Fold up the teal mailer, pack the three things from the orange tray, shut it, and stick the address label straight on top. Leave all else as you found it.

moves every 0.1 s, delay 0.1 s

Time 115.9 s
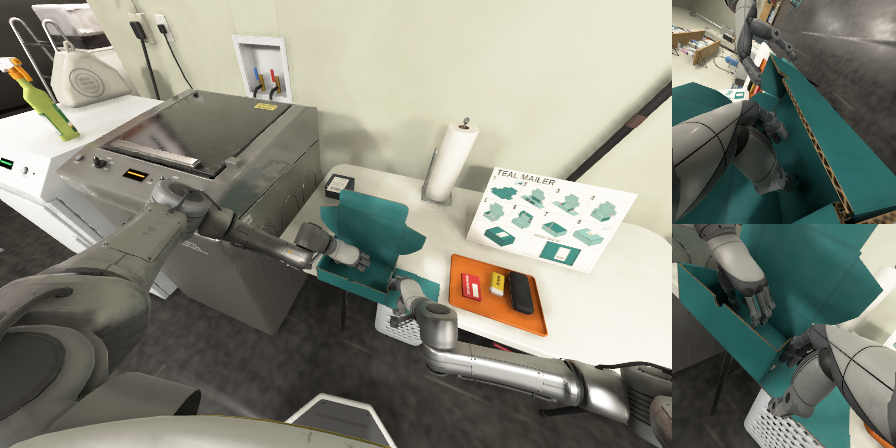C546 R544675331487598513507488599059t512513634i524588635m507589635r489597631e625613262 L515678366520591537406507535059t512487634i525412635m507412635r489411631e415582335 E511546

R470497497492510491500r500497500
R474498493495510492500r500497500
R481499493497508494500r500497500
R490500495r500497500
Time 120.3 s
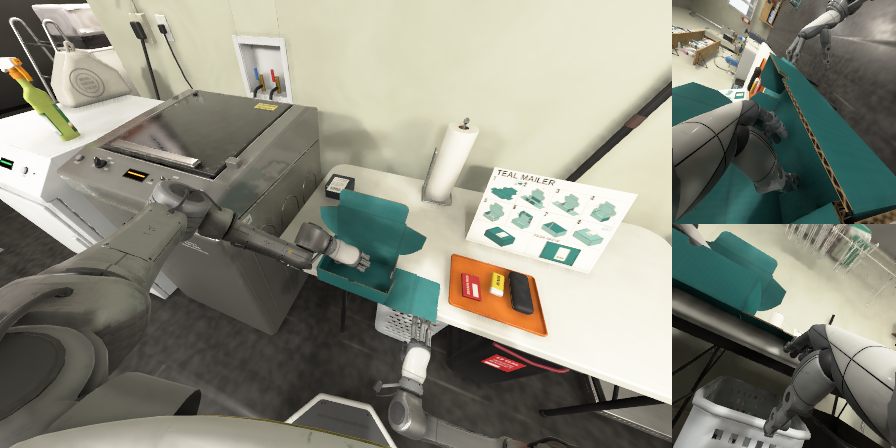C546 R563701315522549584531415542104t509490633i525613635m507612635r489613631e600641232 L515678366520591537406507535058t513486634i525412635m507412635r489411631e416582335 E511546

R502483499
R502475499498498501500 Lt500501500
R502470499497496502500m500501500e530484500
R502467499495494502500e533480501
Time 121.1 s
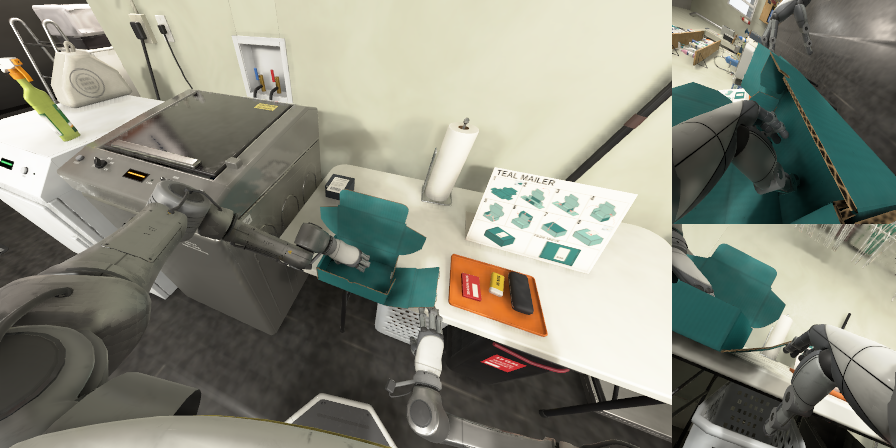C546 R563678314511561579528422556104t509490633i524612635m507613635r489613631e621628232 L515678366520591537406507535059t512487634i525412635m507412635r489411631e415582335 E511546

R491468503493492499500e521480506
R489468505492491499500e519480509
R487469506490491498500e517482512
R484471508489490496500e513483516
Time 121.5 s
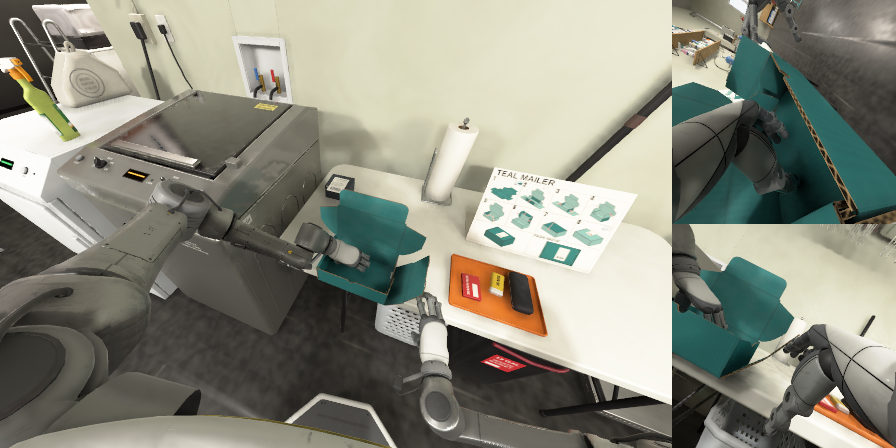C546 R558665316503571571518430569104t509490633i524612635m507613635r489613631e629620235 L515678366520591537406507535059t512487634i525412635m507412635r489411631e415582335 E511546

R482474510487490494500e509485519
R483476511487490493500i501502499e507485523
R485479510487490492500 Li503494501
R487484509488490492500
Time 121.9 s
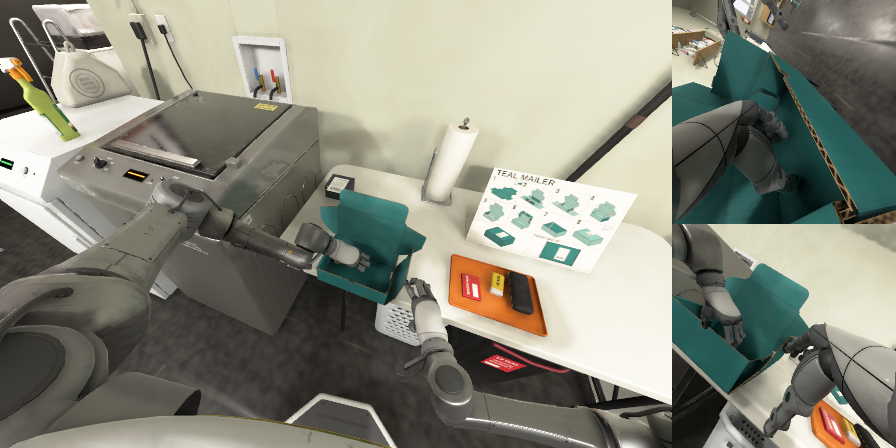C546 R551656319502582557501443582104t509490633i524610636m507613635r489613631e632614244 L515678366520591537406507535059t512487634i525412635m507412635r489411631e416582335 E511546

R490488509490491493500i502504499
R494493505494495496500i502506498
hold
R500499500i501504498
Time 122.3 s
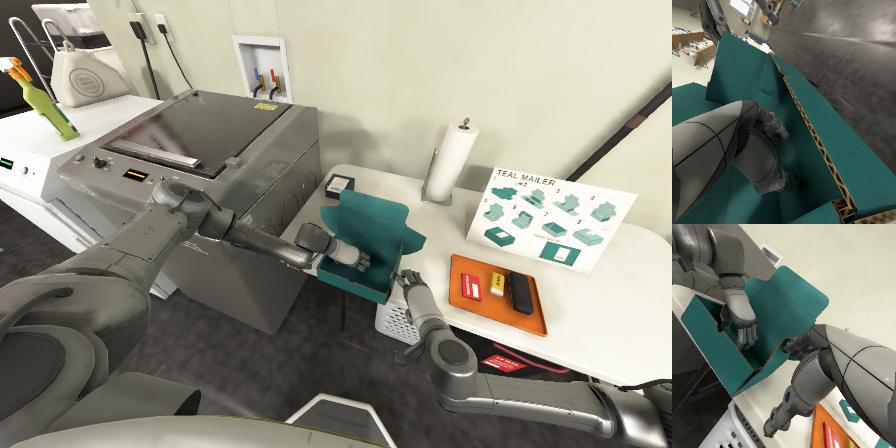C547 R549653321503588548491452587104t509490633i525612635m507613635r489613631e633610250 L515678366520591536407507535059t512487634i525412636m507412635r489411631e415582335 E511546

hold
hold
Ri500505498
R499499503499498498500t501506501i500499500m500496500r500496500
R498498507497495495500t501509501i500495500m500492500r500493500
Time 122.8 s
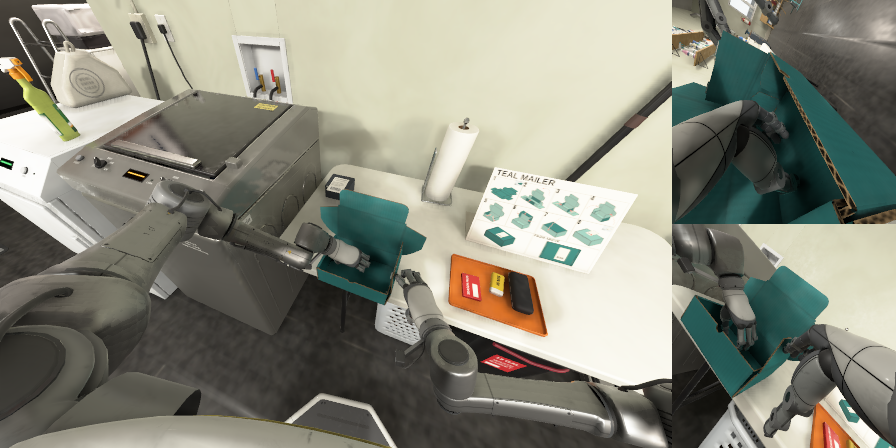C546 R549653321503587548491452587104t509490633i525611635m507613635r489613631e633610250 L515678366520591536407507535058t512487634i525412636m507412635r489411631e415582335 E511546

R497496512496493492500t502511501i500492500m500490501r500490500
R495495515494491491500t502511500i500495498m500490500r500490500
R494495517493489490500t502510500m500490500r500490500e501479531
R494496518494489489500t502509500i501497499m500489500r500490500e500477532 Li504493500
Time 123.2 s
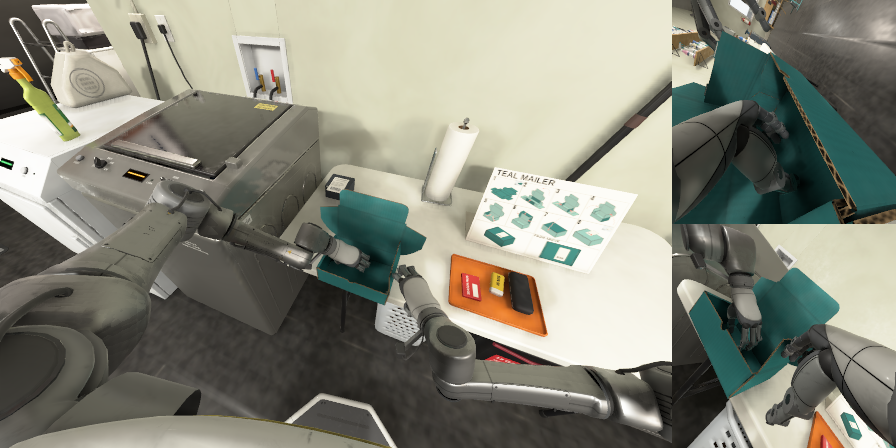C546 R547651326508590543476460588079t511504634i524599636m507601635r489601631e633604260 L515678366520591536407507535059t512487634i525412636m507412635r489411631e415582335 E511546

R495498519496488488500t501504500i501495500m500489500r500490500
R494500519497488488500t501503500i501495500m500495500r500495500
R494503520498488489500t500503500i501495500m500497500r500496500
R494506521499488489500t500499500i501500500
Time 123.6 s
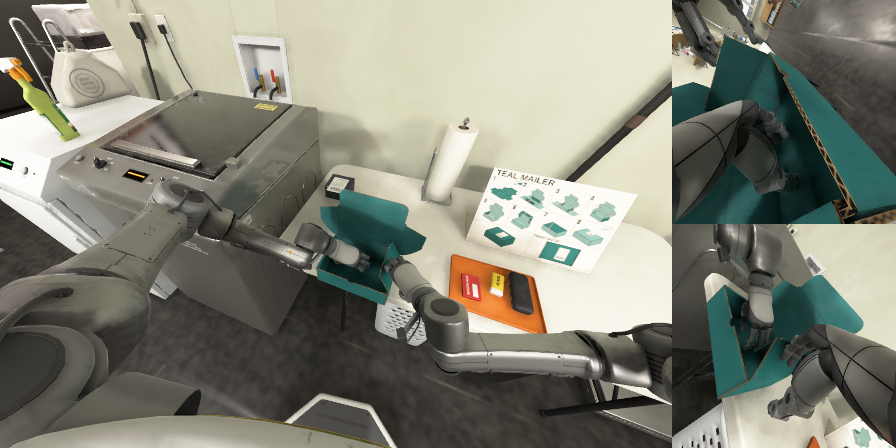C546 R545651334517590540456470585063t512511634i524590635m507590635r489591631e632596271 L515678366520591537406507535059t512487634i525412635m507412635r489411631e415582335 E511546

R495509521500487490500t500507500i500497500m500496500
R496511521501486491500t501515498i500493499m500495499e495488517
R498514521503488493500t501518498i500492500m500495499e496492512
R500516520504490496500t499495500i501506501m500502500e497499505
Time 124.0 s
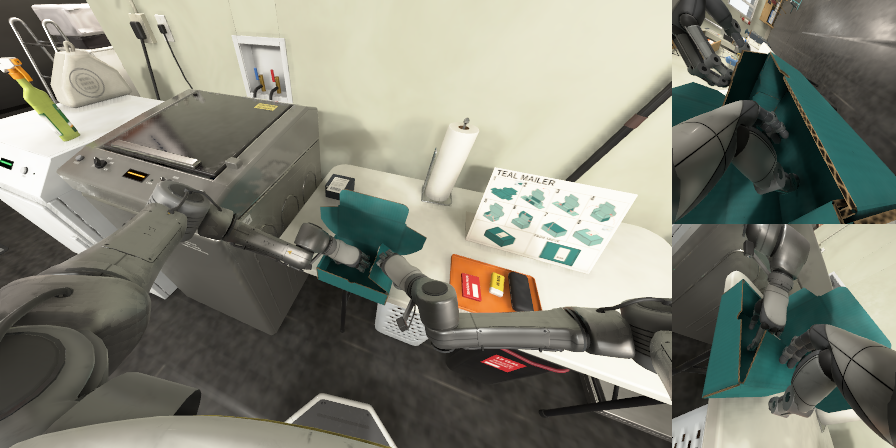C546 R544655342522587545437477574046t514522633i524581634m507585635r489589631e630592278 L515678366520591537406507535058t513486634i525412635m507412635r489411631e415582335 E511546

R502517518505492499500t498489501i501511501e498505499
R504517517506494500500i501512501 Li503494501
R504516516505495501500i501507500
R503513513504496501500
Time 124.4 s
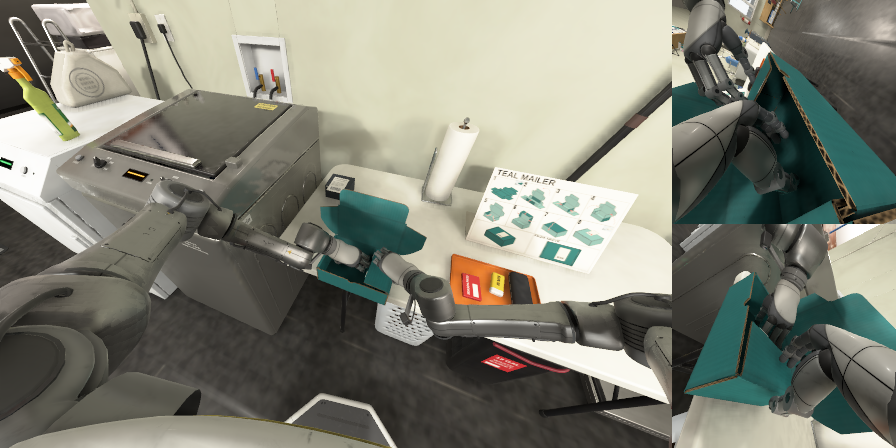C547 R544661350519582554429473565059t513514634i525591636m507588635r489589631e629595277 L515678366520591537406507535058t513486634i525412635m507412635r489411631e415582335 E511546

R502509508503497501500i501500500
R501504504i500498500 Lt500502500
Ri500497500
Ri499496500
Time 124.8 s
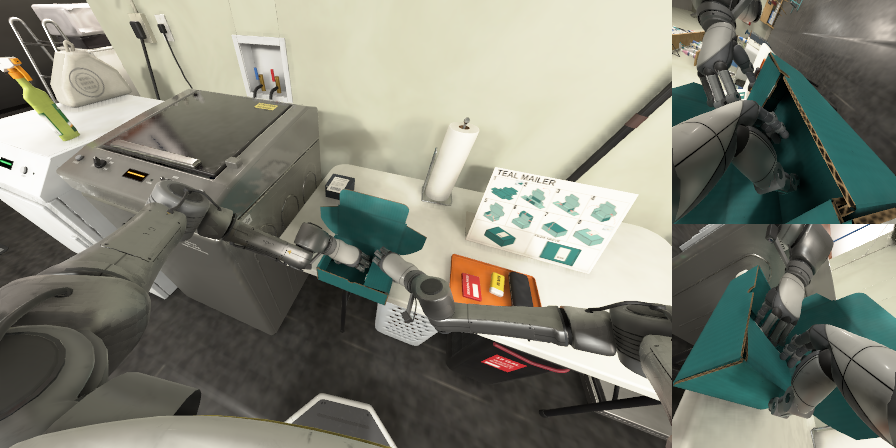C547 R545664353516580557427470561061t513513634i526593635m507588635r489589631e629597275 L515678366521591536407507535058t513487634i525412636m507412635r489411631e415582335 E511546

hold
Ri500496500
hold
Ri500496500
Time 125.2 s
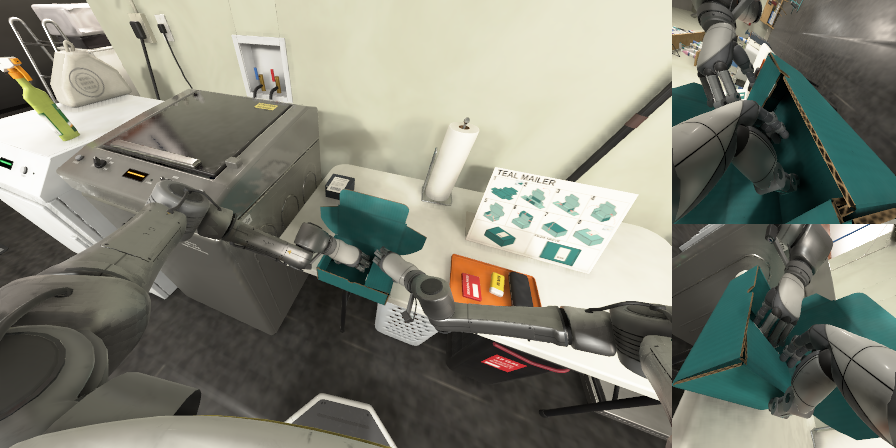C547 R545664353516580557427470561060t512513634i525590635m507588635r489589631e629597275 L515678366521591536407507535059t512487634i525412636m507412635r489411631e415582335 E511546

R501503499499500499500t501503500m500497500r500496500 Li503493500
R501507499497498499500t500501500i500495500m500495500r500495500
R501511499494497498500r500495500
R502514499492496497500t500499500i501500500m500495500r500495500
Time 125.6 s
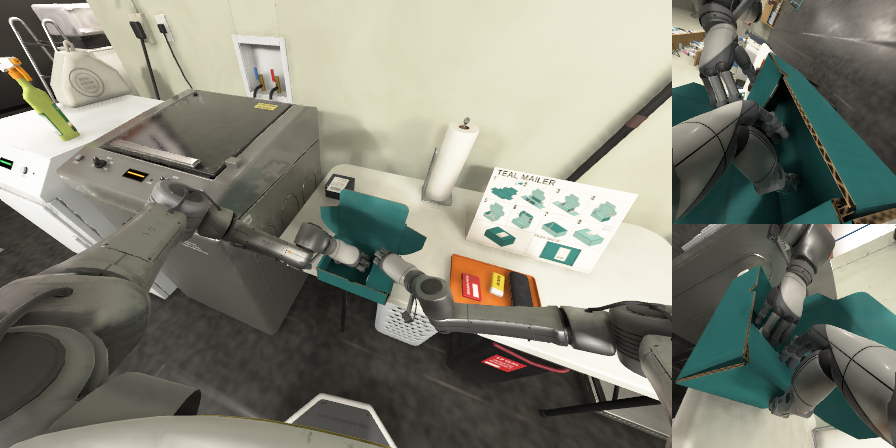C547 R545665353516581556426472561057t513514634i524589636m507585635r489586631e629597275 L515678366520591536407507535059t513487634i525412635m507412635r489411631e415582335 E511546

R502515499491496497500i500501500m500495500r500495500
R503515499488496497500t500503500i500499500m500499500r500497500
R503513499487496497500t500508500i500495500m500499500r500499500
R503510500487497498500t500508500
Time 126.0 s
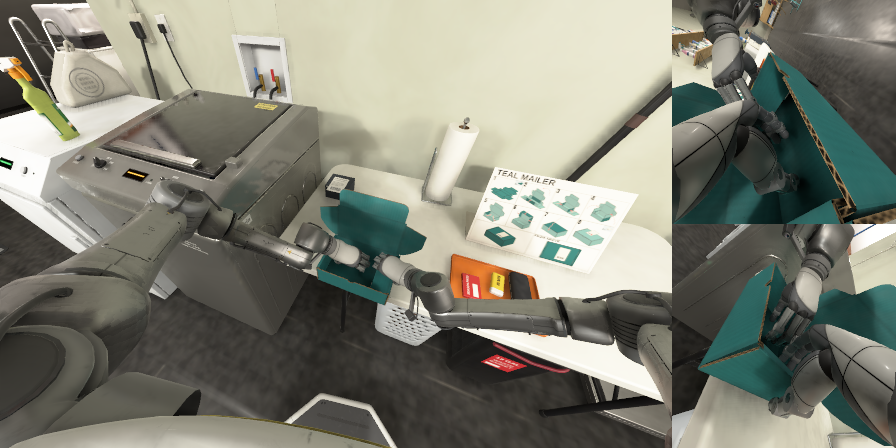C547 R546672352516588544421485560054t513515634i525588636m506582635r489580631e627590282 L515678366520591536407507535059t513487634i525412635m507412635r489411631e415582335 E511546

R503509500488498499500t500507499i500495499m500497499e494478520
R504507500489498500500t500506499i500496499m500495499r500499500
R504505499492498500500t500505500i500496500m500495500
R503503498495499501500t500503500i500497500m500495500
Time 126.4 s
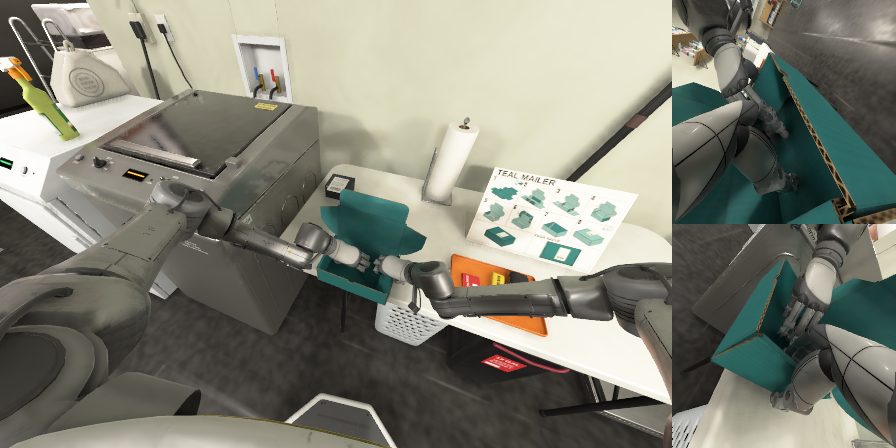C547 R547676352516594531419495558040t514524633i525581635m506580634r489580631e626583288 L515678365520591536407507535059t513486634i525412635m507412635r489411631e415582334 E511546

R503502498t500503500i500497500m500496500r500499500
Rt500503500i500497500m500495500r500499500
Rt500504499i500497500m500495500r500498500
Rt500505499i500496500m500494499
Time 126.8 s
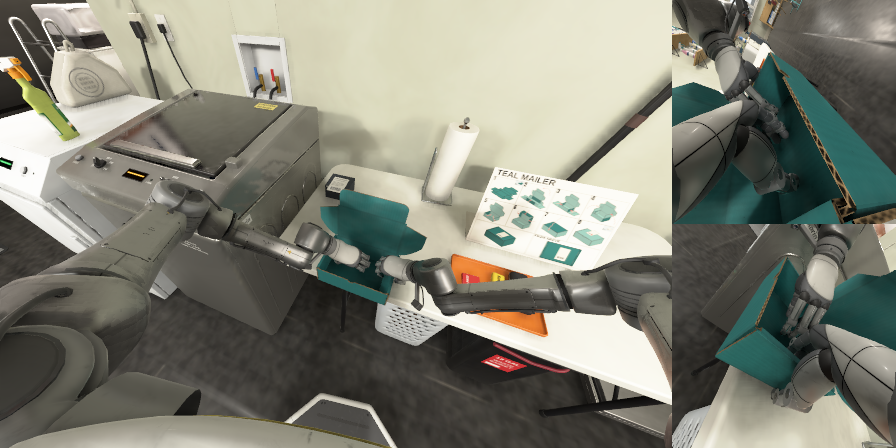C547 R548676351515595528419496558033t515528634i525577635m506578635r489579631e626582288 L515678365520591536407507535059t513486634i525412635m507412635r489411631e415582334 E511546

Rt500506499i500495500m500493499r500498500
Rt500506499i499495499
Rt500507499i499495499m500492499r500498499
Rt500508498i499494499m500492498r500497499
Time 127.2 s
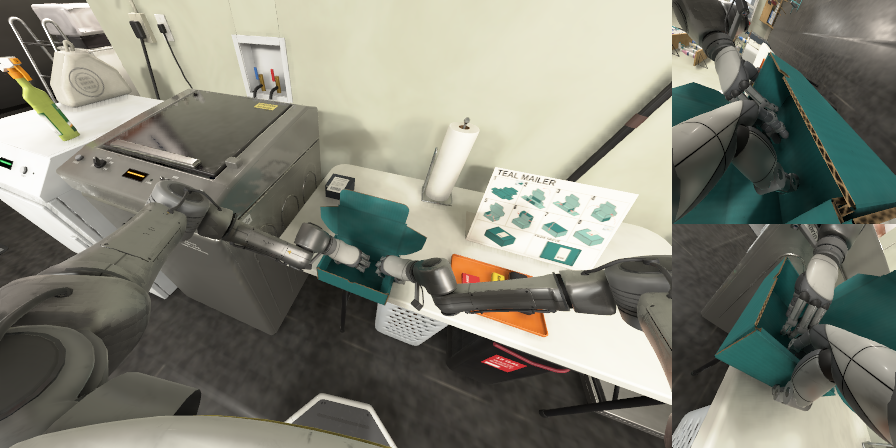C547 R548676351515595528418496558025t516533633i524573635m506575636r489576631e626582288 L515678365520591536407507535058t513486634i525411635m507412635r489411631e415582334 E511546

Rt500509498i500494499m500491498
R502501499t500511497i500493498m500490497r500499500
R503501499t500512496i500492498r500499500
R503501499500500501500t500513496i499492498m500489497 Lt499503501
R504501499t500514496i499491498r500498500 Li503494501
R504501498500501501500t500515496i499490498
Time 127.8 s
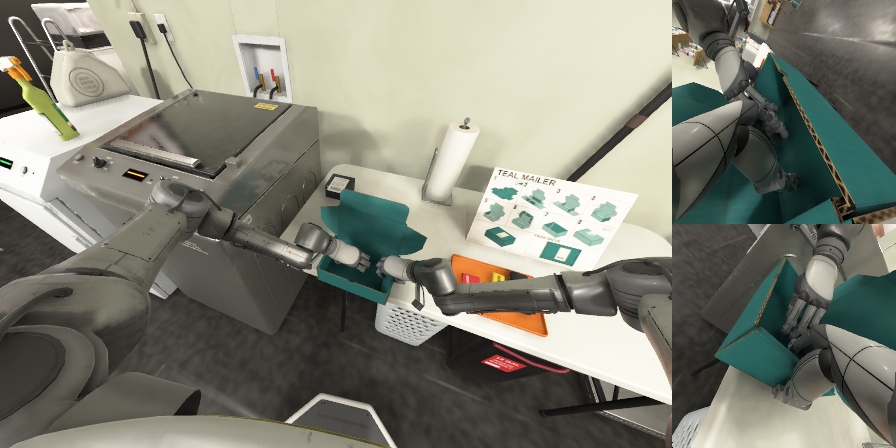C547 R548676351514595528418495557024t516534633i525573635m506575636r489577631e627583287 L515678365520591537406506535058t513486634i525411635m507412635r489411631e416582334 E511546

R504500498502501502500t500515495i499489497m500488496r500497499
R504500498504501504500t501516495m500487496 Li503495500
R503500498504500504500t501517494i499489497r500497499
R502499498504500504500t501519494i499488497m499486496 Lt499502500i502496500
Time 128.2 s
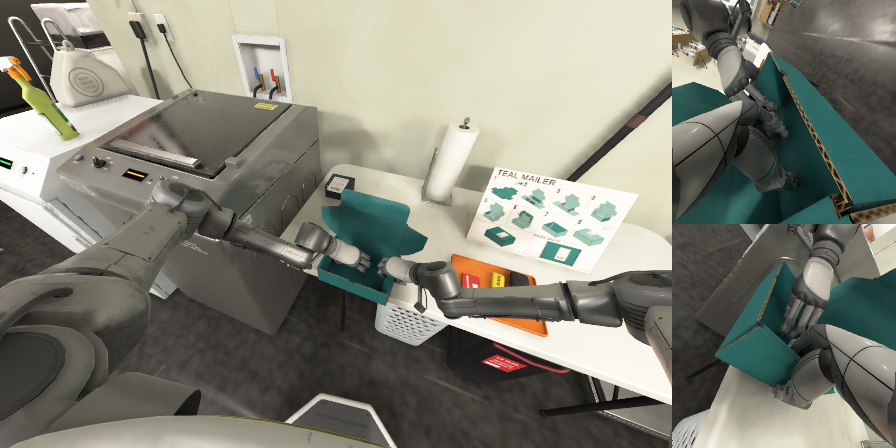C547 R549676351510594531419490558022t516535633i525571635m507574636r489576631e628586283 L515677365520591537407507535059t513486635i525409636m507412635r489411631e415582334 E511546

R501498499505500504500t501519494i499488497r500497500 Lt500496499i500501500m500502500
R501498499505501504500t501520493m499487496r500497500 Lt500491499i500504500m500503500
R500498499505501504500t501521492i498490497m500487495r500497500 Lt501489499i500506500
R500498499505500505500t501522491i498490497m500487495r500496499 Lt500491499i500505500
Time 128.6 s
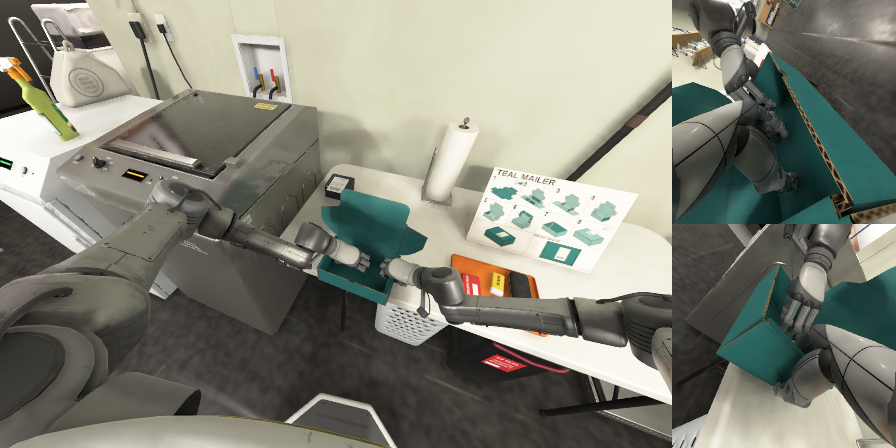C547 R549676350505593537420481557013t517538632i525565634m506569636r489574631e631594275 L515678365520591537407506536058t513486634i525409635m507414635r489411631e415582335 E511546

R500497499505500505500t501523491r500495499 Lt500494500i500504500m500499500
R499497499504500503500t501525490i499491497m499488495 Lt500496500
Rt501525490i499492497m499491497 Lt500497500i500503500
Rt501526488i499490496m499490496 Lt500498500m500499500
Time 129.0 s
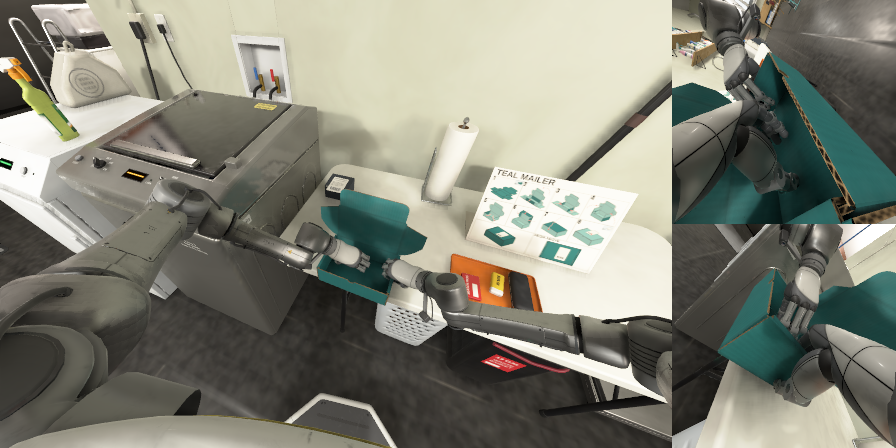C547 R549676350501591542421475556006t517541632i523560633m506565635r489571631e631599269 L514678365520591537407506536058t513486634i524410635m507413635r489411631e415582335 E511546

Rt501527488i499489496m500489496r500497499 Li501502501
Rt501528487m500489495 Lt500498500i501501501
R497498500502501500500t500523490i499493497m500491496 Lt500499500
R497499500504501497500t500519493i500495498m499492497r500498500 Lm500499500
R497500499506501495500t499516494i500497499m499493497r500499500
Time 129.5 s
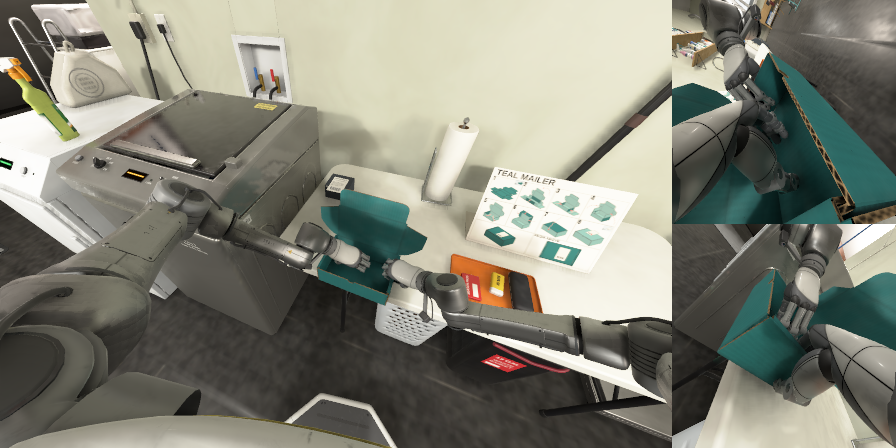C547 R549676350502590543421475556006t517540633i523559633m507564635r489571631e631600268 L515678365520591537407506536058t513486634i524410635m507413635r489411631e415582335 E511546

R497501499507501493500t499514495i500498499
R496502499509502492500t498513496i500499500m499494498
R496503499511502490500t498511497e492511500 Li501501500
R496504499511502489500t498511497i500499500m500495498 Lt500498500
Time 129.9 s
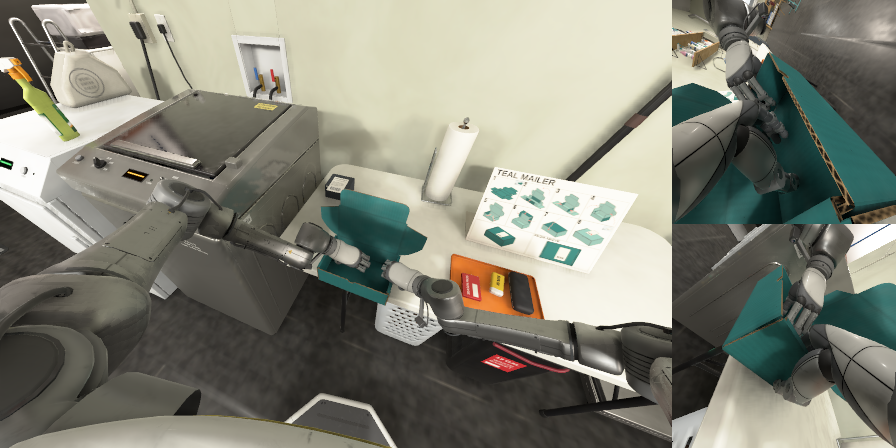C547 R549676350510585551420477555006t517540633i524560633m506564636r489571631e630602267 L515678365520591537407506536059t513486634i524410635m507412635r489411631e415582335 E511546

R497505499511502489500t498511496
R497506499511502490500t498511496
R497506499510502491500t498511496i499500500
R497506499508502492500t497510497 Lt500499500
